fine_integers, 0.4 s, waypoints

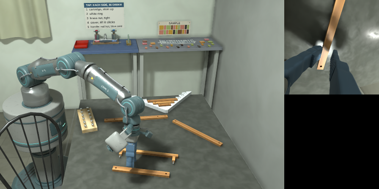R 755 -299 802, 5 -26 -96, 20 -94 26, 26. Base. Camera 1105 -1095 1584, -31 83 -46, 94 35 0
75473,-29876,80172,28602,2956,332,2572,0,0,0

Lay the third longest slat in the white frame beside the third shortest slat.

75504,-30201,76421,28598,2951,346,2571,16,-17,-1
